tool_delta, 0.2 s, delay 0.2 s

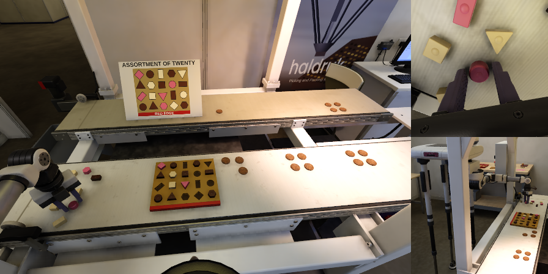R -461 594 313, 0 100 -1, 64 0 77, 35. Base. Head -4 42. Camera 615, 0 67 74, 100 0 0

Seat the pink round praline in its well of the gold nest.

R500500500500500500488 B500500500 E500501
